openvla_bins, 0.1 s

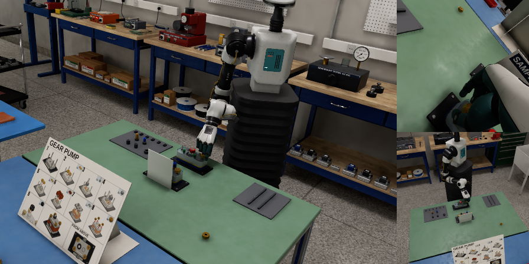R 44 108 1718, -9 90 43, -30 38 -87, 12, tips 16 29 123, 15 69 126, 6 43 74, -10 40 66, -21 39 60. Base. Camera 905, 9 -90 -43

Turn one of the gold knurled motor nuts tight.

120 125 131 128 128 128 35 127 125 129 128 128 128 128 128 128 128 128 128 128 128 128 128 128 128
